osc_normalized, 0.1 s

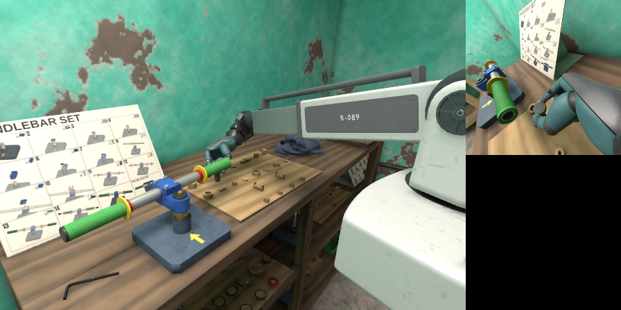R 629 106 76, -72 43 -55, 59 79 -16, 9, tips 15 25 122, 15 64 123, 7 33 70, -8 28 64, -17 31 57. Base. Camera -58 510 433, 77 -53 -36, -56 -83 2

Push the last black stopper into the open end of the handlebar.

[-0.007, -0.015, 0.011, -0.037, 0.081, -0.052, 1.00, 0.000, 0.000, 0.000, 0.000, 0.000, 0.000, 0.000, 0.000, 0.000, 0.000, 0.000, 0.000, 0.000, 0.000, 0.000, 0.000, 0.000, 0.000]
